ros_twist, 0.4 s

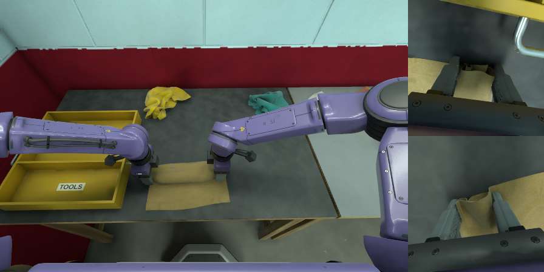R 416 -55 14, 0 0 -100, -100 0 0, 52. L 402 191 13, -1 0 -100, 100 1 -1, 52. Base. Head 0 54. Camera 122 0 638, 58 0 -81, 0 -100 0

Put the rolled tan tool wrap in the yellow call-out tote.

right_twist: {linear: {x: -0.007, y: 0.009, z: 0.000}, angular: {x: 0.00, y: 0.00, z: 0.00}}
right_gripper: {position: 0.032}
left_twist: {linear: {x: -0.003, y: -0.006, z: 0.000}, angular: {x: 0.00, y: -0.02, z: 0.00}}
left_gripper: {position: 0.033}
cmd_vel: {linear: {x: 0.000, y: 0.000}, angular: {z: 0.000}}
head: {pan: 0.00, tilt: 0.00}
